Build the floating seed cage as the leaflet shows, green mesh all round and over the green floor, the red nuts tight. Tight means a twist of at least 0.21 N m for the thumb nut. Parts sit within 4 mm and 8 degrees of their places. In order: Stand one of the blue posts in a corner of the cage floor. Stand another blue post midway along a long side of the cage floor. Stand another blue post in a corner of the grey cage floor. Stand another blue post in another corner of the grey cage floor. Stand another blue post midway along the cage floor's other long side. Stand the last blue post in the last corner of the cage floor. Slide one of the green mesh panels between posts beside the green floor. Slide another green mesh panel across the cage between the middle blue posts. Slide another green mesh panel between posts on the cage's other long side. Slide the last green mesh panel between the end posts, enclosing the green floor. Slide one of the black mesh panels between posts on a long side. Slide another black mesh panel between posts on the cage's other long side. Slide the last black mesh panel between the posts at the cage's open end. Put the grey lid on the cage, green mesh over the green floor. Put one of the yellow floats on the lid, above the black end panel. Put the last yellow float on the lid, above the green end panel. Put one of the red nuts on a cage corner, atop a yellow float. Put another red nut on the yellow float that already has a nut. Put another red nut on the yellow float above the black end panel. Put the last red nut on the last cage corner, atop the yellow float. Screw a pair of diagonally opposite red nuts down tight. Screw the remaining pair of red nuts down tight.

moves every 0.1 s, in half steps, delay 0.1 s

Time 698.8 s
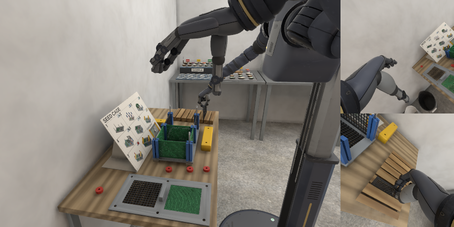C524 R555639594511599497405512529001t516540624i521556623m505556622r490540566l478539560e633538576 L506526348474595515583530453096t515512623i521394624m504394625r487393622l472396602e606525312

Rt502517493
Rm500492496
Rm500492495
Ri500492497
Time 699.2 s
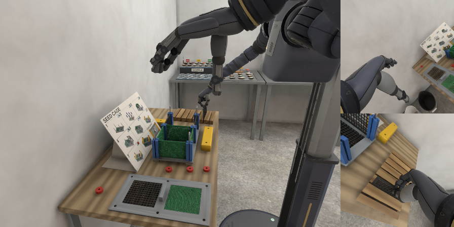C524 R555639594511599497405512529000t516541623i521555622m504555621r490540566l478539560e633538576 L506526348474595515583530453096t515512623i521394624m504394625r487393622l472396602e606525312

hold
hold
R500484500
R500468500
R498460500
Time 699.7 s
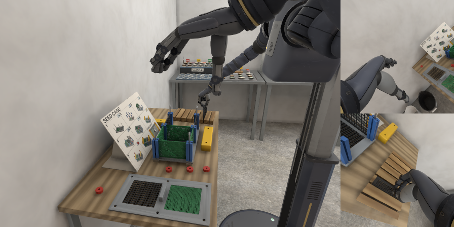C524 R555638594511599497405512529000t516541623i521555623m503555621r490540566l478539560e633537576 L506526348474595515583530453096t515512623i521394624m504394625r487393622l472396602e606525312

R493460497500498500500
R472466496498492500500
R454478494498484498500
R448484495500474498500
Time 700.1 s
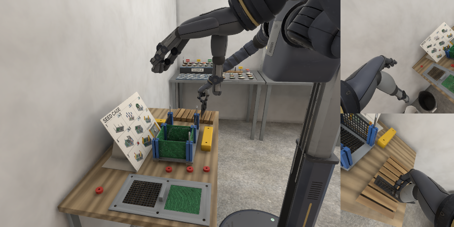C524 R553630593511599497404512527000t516541623i522555623m503554620r490540566l478539560e633530578 L506526348474595515583530453096t515512623i521394624m504394625r487393622l472396602e606525312

R450484495500468500500
R454484494498464502500
R455486494498462500500
R456484496498464500500
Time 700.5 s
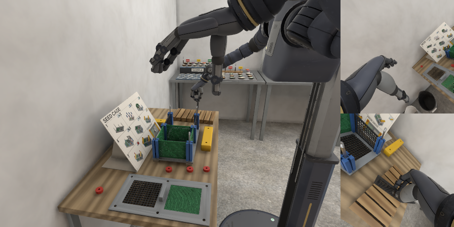C524 R542626592512599499401512504000t516541623i522555623m503554620r490540566l478539560e627536577 L506526348474595515583530453096t515512623i521394624m504394625r487393622l472396602e606525312

R455484494498464500500
R457486491500462500500
R459486489500462500500
R460482487500464500500
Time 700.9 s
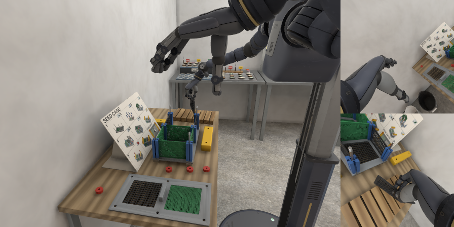C524 R532623591512599501404512476000t516541623i522555623m503554620r490540566l478539560e618543575 L506526348474595515583530453096t515512623i521394624m504394625r487393622l472396602e606525312

R461482482500464500500
R462482478500464500500
R465480473498464500500
R471480470498464500500
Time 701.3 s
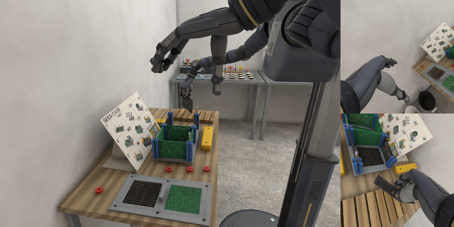C524 R523619587512599504414512451000t516541623i522555623m503554620r490540566l478539560e607547573 L506526348474595515583530453096t515512623i521394624m504394625r487393622l472396602e606525312

R476482466500464498500
R481482463500464498500
R483482461500464500500
R489482459500464498500
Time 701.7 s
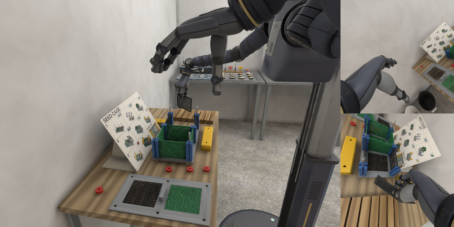C524 R517615580511599506431512429000t516541623i522555623m503554620r490540566l478539560e598548571 L506526348474595515583530453096t515512623i521394624m504394625r487393622l472396602e606525312

R492484457498464498500
R494484456498464498500
R498484455500464498500e481494498
R498484455500464498500
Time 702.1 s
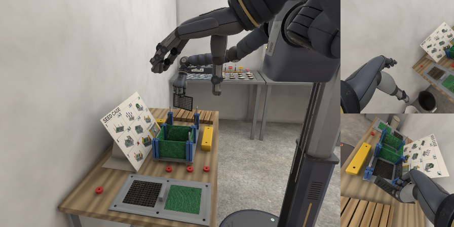C524 R515611571510599508453512412000t516541623i522555623m503553620r490540566l478539560e593548569 L506526348474595515583530453096t515512623i521394624m504394625r487393622l472396602e606525312

R498484455498464498500
R499486449498466500500
R498486445500470500500
R497496451500478498500
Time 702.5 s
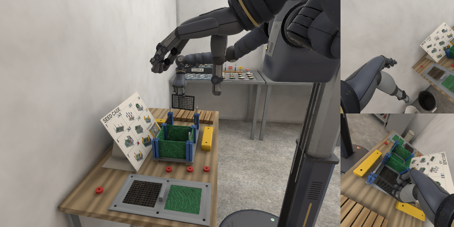C524 R515608560508599510479511403000t516541623i522555623m503553620r490540566l478539560e589547568 L506526348474595515583530453096t515512623i521394624m504394625r487393622l472396602e605525312

R497504462500488498500
R499506480
R501502494
hold
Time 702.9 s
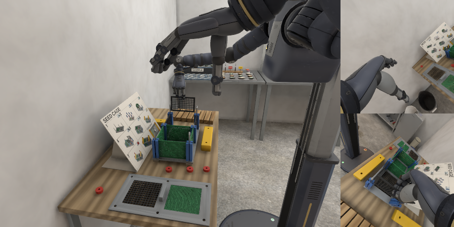C524 R514608552507599511490512401000t516541623i522555623m503553620r490540566l478539560e587549566 L506526348474595515583530453096t515512623i521394624m504394625r487393622l472396602e605525312

hold
hold
hold
R500510500500500498500
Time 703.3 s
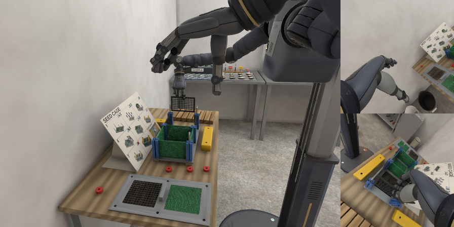C524 R514608552507599511489511401000t516541623i522555623m503553620r490540566l478539560e587549566 L506526348474595515583530453096t515512623i521394624m504394625r487393622l472396602e605525312

R502518502501500496500
R502514502501500496500
hold
hold
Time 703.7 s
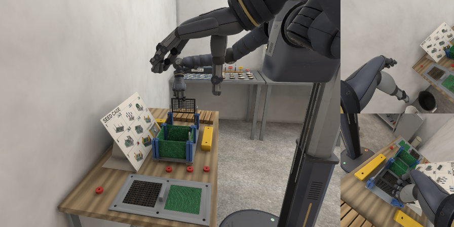C524 R515611552510599511490512401000t516541623i522555623m503553620r490540566l478539560e586549565 L506526348474595515583530453096t515512623i521394624m504394625r487393622l472396602e605525312

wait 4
R500502498
R500504498
R500508500
R500508500
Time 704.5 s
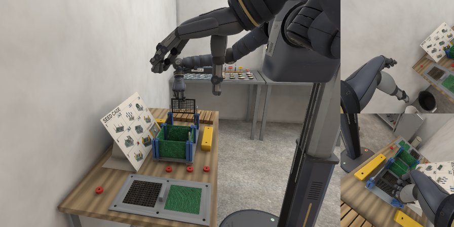C524 R515611552510599511490512401000t516541623i522555623m503553620r490540566l478539560e585550565 L506526348474595515583530453096t515512623i521394624m504394625r487393622l472396602e605525312

R500508500
R500508500
R500506502
hold
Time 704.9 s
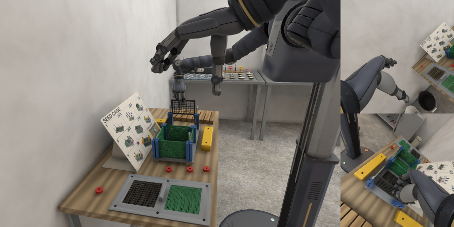C524 R515613552510599511490512401000t516541623i522555623m503554620r490540566l478539560e585550565 L506526348474595515583530453096t515512623i521394624m504394625r487393622l472396602e605525312

R500500500
hold
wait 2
R500514500
R500528500
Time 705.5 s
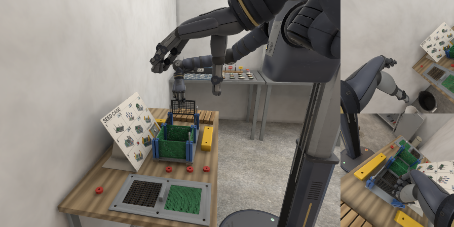C524 R515614552510599511490512401000t516541623i522555623m503553620r490540566l478539560e585550564 L506526348474595515583530453096t515512623i521394624m504394625r487393622l472396602e605525312

R502538500
R500540500
R500542500
R500542500
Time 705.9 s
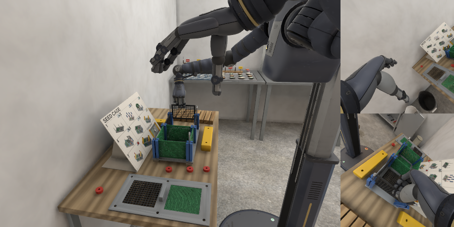C524 R515622552510599511490512401000t516541623i522555623m503553620r490540566l478539560e584553562 L506526348474595515583530453096t515512623i521394624m504394625r487393622l472396602e605525312

R500542500
R500542500
R502540500
R502536500
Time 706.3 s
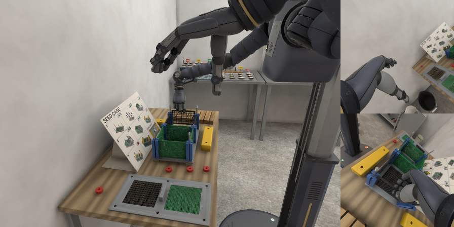C524 R515632552510599511490512401000t516541623i522555623m503553620r490540566l478539560e581556558 L506526348474595515583530453096t515512623i521394624m504394625r487393622l472396602e605525312

R500526500
R500514500
hold
hold
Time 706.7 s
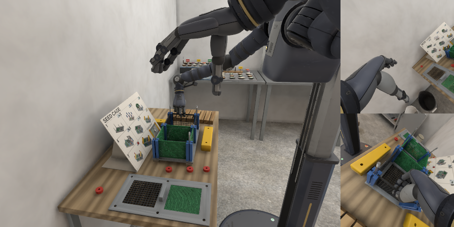C524 R515636552510599511490512401000t516541623i522555623m503553620r490540566l478539560e579557555 L506526348474595515583530453096t515512623i521394624m504394625r487393622l472396602e605525312

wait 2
Lr500502500
Li501500500m501500500r500520501l501508504
Li502500500m502500500r501552487l503537506
Li502500500r502561457l507561486
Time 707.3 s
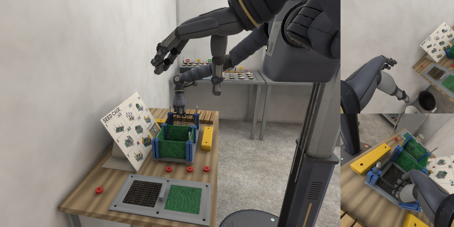C524 R515636552510599511490512401000t516541623i522555623m503553620r490540566l478539560e579557556 L506526348474595515583530453096t515512623i522395624m505394625r487408623l472402605e605525312

Lr502540448l506552460
Lr502512463l504525456
Lr501501488l500503472
Lr500500498l500500492
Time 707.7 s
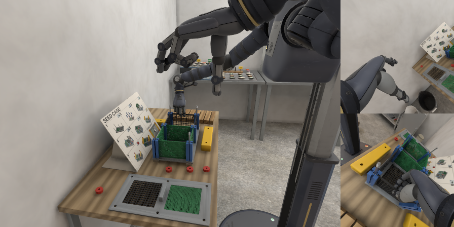C524 R515636552510599511490512401000t516541623i522555623m503553620r490540566l478539560e579557555 L506526348474595515583530453096t515512623i523394624m506394625r490460570l479462566e605525312

Rt501512495i499494497m501495497 L500502502t500496501i500507501m500504500r500500497l500499496
Rt500504498i500498499m500498499 L504514509t500488501i500515501m500512500e505516505
R500498500t500499500i500501500m500501500 L508532517i501514501m500512500e507532511
Rt500499500i500501500m500502500 L513556532t500487500i501511500m500512500e512552518
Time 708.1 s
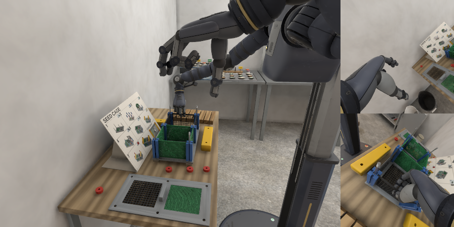C524 R515636552510599511490512401000t516540623i521556623m503554620r490540566l478539560e579557555 L507528349474595515583530453085t515504624i523406626m506402625r490460567l478461560e606527313

R500494500i500501500m500501500 L520576543t500488500i500511500m500512500e517572529
R500484500 L522586550t500487500i500511500m500512500e521582538
R501470504 L521592555500498498500t500487500i500511500m501512500e529564538
R502458518498506500500 L519594557497496497500t500489500i500506500m501512500e535536529
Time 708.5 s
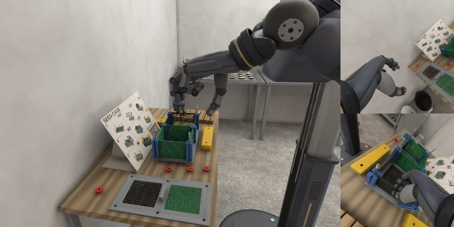C524 R515634552510599511490512401003t516539624i521557623m503555620r490540566l478539560e580557556 L511546359474595515583530453055t515489624i524420626m506417625r490460567l478461560e609541319

R504450536494514501500 L517594556497496495500t500491500i500506500m500505500e531518520
R505452548493524504500 L512594555497494495500t500498500m500505500
R505458558493532504500i500494498m501493497 L507594556496490493500t500498500
R507458566493536504500i499488497m502486494 L503594559496490493500t500493499i499505499m500506499r500500499l501500499
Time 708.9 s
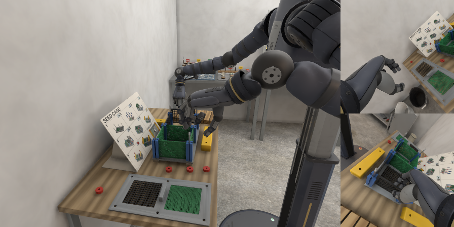C524 R515624557509599505478507403015t516539624i522569626m501569626r490540566l478539560e584554561 L514567370478597512586525456038t515480624i524427626m506426625r490460567l478461560e616547324

R512462571493536506500i499487496m503480491e540476534 L497594560496492493500t500498500i500501500m500501500l501500500
R514468554491536506500t500495500i500498500m502496499 L491596559496492491500
R515466540491534506500t499494501i501503502m501504504 L487598550496490491500
R521462528492534508500i502505503m501507506 L479598544496490493500i500499500e472572556
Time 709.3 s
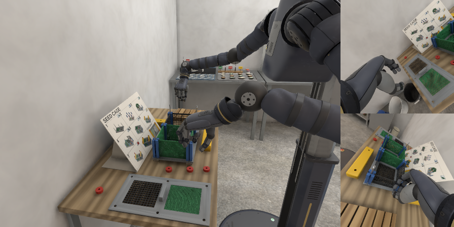C524 R518616570506600497452500412003t516537623i522556623m504553620r490540566l478539560e593550568 L513588383483598507590518461034t515477624i524429626m507429625r490460566l479461559e612556328

R530462524494534508500t499497501i502504502m502506504 L473596545496492493500t500501500e470574564
R538464524494534508500 L470590548496492491500
R542466521494534510500i500502500 L466584547496492493500
R545468516494534510500i500501500 L467566536497494495500
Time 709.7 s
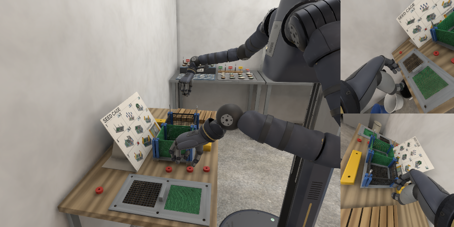C524 R524608575498600492431492428013t515533625i524560625m506560625r490540566l478539560e609546573 L507609393489599504594511468035t515478624i524428626m507428625r490460566l479461560e604571341

R545468510494534510500m500501500 L473550525499494494500
R546468506494532510500 L473548518499494496500
R546470504496530509500e564408520 L470552521499494496500
R538478504497526507500e545410516 L470550523499496496500
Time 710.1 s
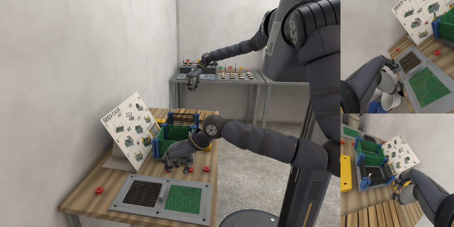C524 R533600577488599489416484448014t515532625i524561625m506561625r490540566l478539560e628534578 L500621399493600502596507472035t515478624i524428626m507428625r490460566l479461560e598579352

R528486504499518504500e528436508 L474544520499496496500
R520492499497514503500 L475540518499496496500
R522492497497514503500 L475538518499496496500
R528488496499518504500e546496487 L474546520499496496500
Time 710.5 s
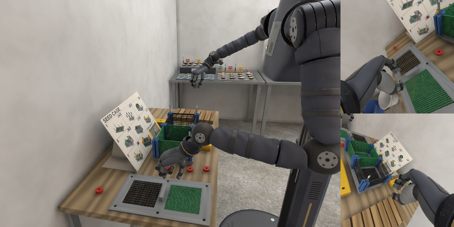C524 R539597577483598490410480460014t515532625i524561625m506561625r490540566l478539560e635519580 L494631403497600501597504475035t515478624i524428626m507428625r490460566l479461560e592583359

R541480499500526508500e575516471 L465566528499494496500
R551472501500532510500e598530453 L462574531499494496500
R558468501500534510500e600530443 L469564526
R557468499500530508500e591528438 L481544515
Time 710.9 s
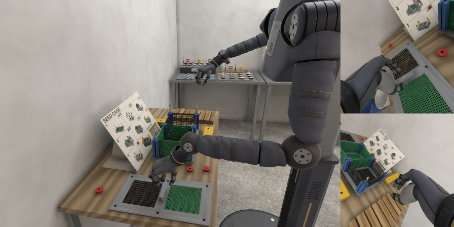C524 R548592577475597494406474479014t515532625i524561625m506561625r490540566l478539560e651522574 L487645409500600500598500478035t515478624i524428626m507428625r490460566l479461560e584586369

R554470496499520506500e578530437 L493520506
R544476496501512504500e557532444 L498504500
R524490497e528520469
R506498499e506510490
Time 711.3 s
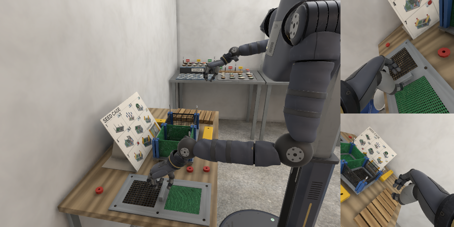C524 R558586577470595499405470493014t515532625i524561625m506561625r490540566l478539560e668529561 L485649410500600500598500478035t515478624i524428626m507428625r490460566l479461560e581586373

R498502502e498502500
hold
hold
hold
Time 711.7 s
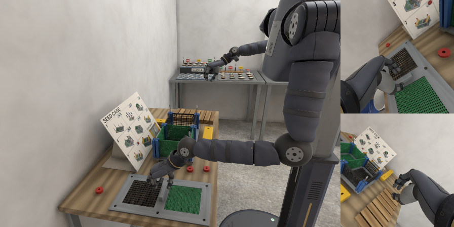C524 R558586577470595498405470493014t515532625i524561625m506561625r490540566l478539560e669530559 L485649411500600500598500478035t515478624i524428626m507428625r490460566l479461560e581586373

hold
hold
hold
R498500498
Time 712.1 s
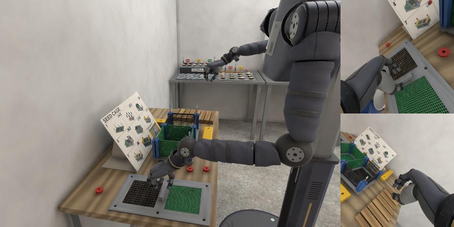C524 R558586577470595498405470493014t515532625i524561625m506561625r490540566l478539560e669530560 L485649410500600500598500478035t515478624i524428626m507428625r490460566l479461560e581586373

hold
hold
hold
L500518500t500495500i500506500m500505500
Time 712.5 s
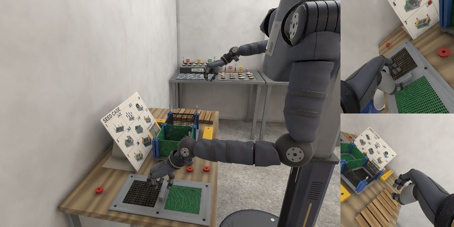C524 R558586577470595498405470492014t515532625i524561625m506561625r490540566l478539560e669529560 L485649410500600500598500478035t515478624i524428626m507428625r490460566l479461560e581586373

L500536500
L502540500t500495500i500506500m500505500
L502536500t500496500i500506500m500505500
L500522500t500496500i500506500m500505500
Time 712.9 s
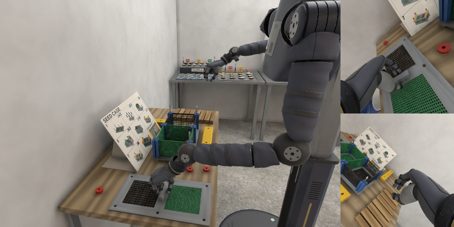C524 R558586577470595498405470493014t515532625i524561625m506561625r490540566l478539560e669529560 L486656410500600500598500478024t515473624i524435626m507434625r490460566l479461560e580587374

Lt500496500i500506500m500505500
Lt500496500i500506500m500505500
Lt500496500i500501499m500505500
R500500500 Lt500501500m500506500
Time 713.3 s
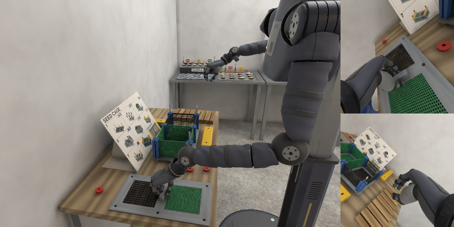C524 R558586577470595498405470493014t515532625i524561625m506561625r490540566l478539560e669529560 L485658410500600500598500478014t515469625i524441626m507440626r490460566l479461560e580587375

Lt500493498i499506498m500503498
Lt502480493i498513497m499509495r500500498l500500498
Lt503468486i497517494m499514492r500500497
Lt504465484i496518493m499515492r500500497l500500497
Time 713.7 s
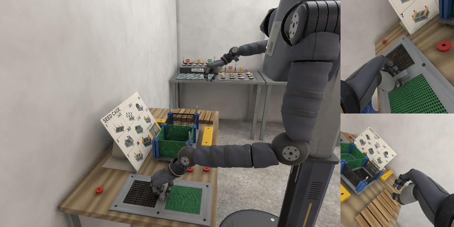C524 R558586577470595498405470493014t515532625i524561625m506561625r490540566l478539560e669529560 L485658410500600500598500478011t515468624i524442626m507442625r490460565l479461558e580587375

Li496518492m498515492r500500497
Li497519492r500500497l501499498
Lr500500497l501499498
L500500498r500500497l500499498
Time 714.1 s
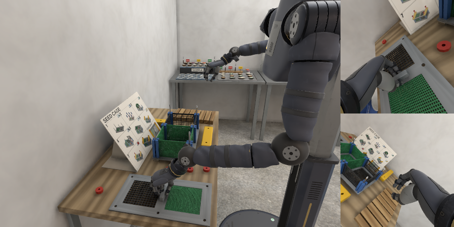C524 R558586577470595498405470493014t515532625i524561625m506561625r490540566l478539560e669529560 L485658410500600500598500478010t515468624i526443626m504442625r490460561l479460555e580587375

hold
Lr500499497l500500498
Li494513495l502503500
hold
hold
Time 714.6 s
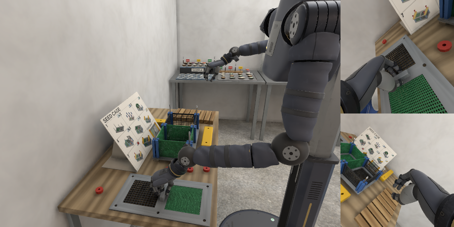C524 R558586577470595498405470493014t515532625i524561625m506561625r490540566l478539560e669529560 L485658410500600500598500478010t516468624i527444625m504443625r491459557l479460553e580587375

R500500500
hold
hold
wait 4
L500500500e493498489
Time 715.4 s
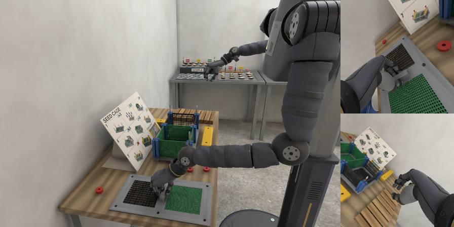C524 R558586577470595498405470493014t515532625i524561625m506561625r490540566l478539560e669529560 L485658410500600500598500478010t516467624i525443626m504442625r491459557l480462554e580587375

Le480490468
Le470482451
Le464478449
L500500500e460476452
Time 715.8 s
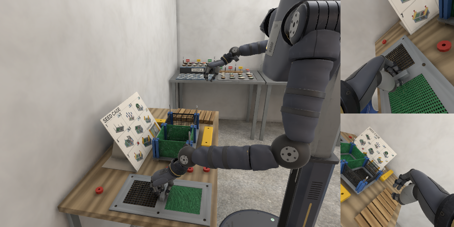C524 R558586577470595498405470493014t515532625i524561625m506561625r490540566l478539560e669529560 L485658410500600500598501478010t516467624i525443626m504442625r491459557l480462554e576585369

Le459474456
Le458474460
Le457472465
Le456470469
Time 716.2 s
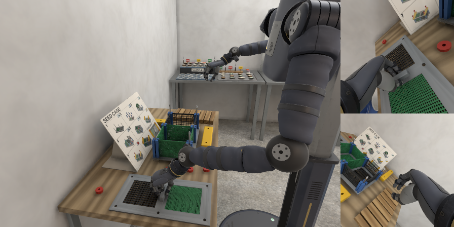C524 R558586577470595498405470493014t515532625i524561625m506561625r490540566l478539560e669530560 L485658410500600500598501478010t516467624i525443626m504442625r491459557l480462554e568579359

Le455468475
Le454468480
Le455468482
hold
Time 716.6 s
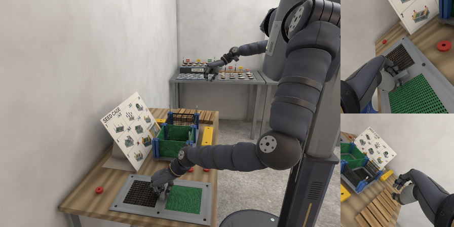C524 R558586577470595498405470493014t515532625i524561625m506561625r490540566l478539560e669529560 L486658410499600500598501478010t516467624i525443626m504442625r491459557l480462554e559572353

L500500500500500498500
hold
hold
L500484500e493490489
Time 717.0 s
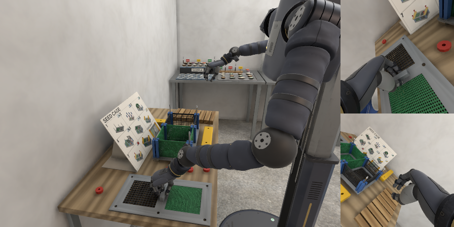C524 R558586577470595498405470493014t515532625i524561625m506561625r490540566l478539560e669529560 L486658410500600500598500478010t516467624i525443626m504442625r491459557l480462554e555570351

L498464500e493482479
L496438501500500502500e493474471
L500418500
L500410500
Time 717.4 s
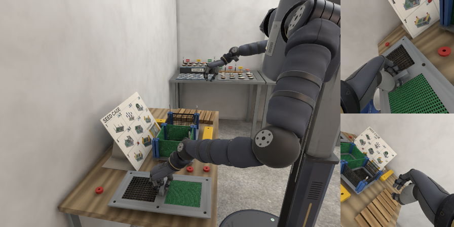C524 R558586577470595498405470492014t515532625i524561625m506561625r490540566l478539560e669529560 L485649410500600500598500479010t516467624i525442626m504442625r491459557l480462554e554567348

L500410500
L500410500
L500410502
L498410502e484462475
